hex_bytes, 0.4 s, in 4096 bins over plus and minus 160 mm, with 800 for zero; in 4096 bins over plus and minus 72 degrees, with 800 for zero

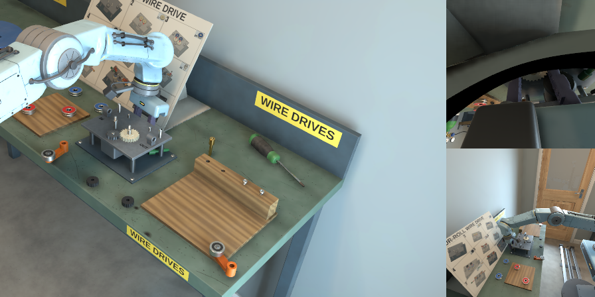R -122 697 1027, -13 98 -17, 72 -3 -69, 40. Base. Camera 707, 8 59 81, 99 -14 0

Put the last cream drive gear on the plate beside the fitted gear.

86E7DF59280B8786F0962800800800
